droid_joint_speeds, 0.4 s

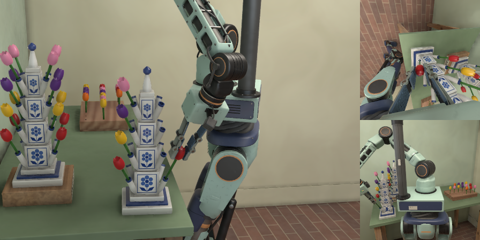R joints -64 48 47 107 -56 75 19, 68 405 194, 43 -23 -87, 79 56 24, 24. Torso joints 424. Base. Camera -147 1579 643, 17 -94 -29, -98 -19 3

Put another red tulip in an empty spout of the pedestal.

[0.01, 0.07, -0.08, 0.06, -0.09, -0.11, 0.05, 1.00, 0.000, 0.000, 0.000, 0.000]
